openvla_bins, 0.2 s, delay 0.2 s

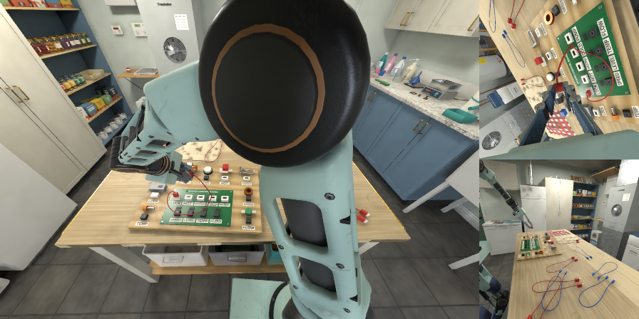R -196 56 610, 13 23 96, -19 96 -21, 21. Base. Camera 678, 0 -74 -68

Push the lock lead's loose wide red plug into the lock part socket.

109 132 134 133 119 89 0 128 128 128
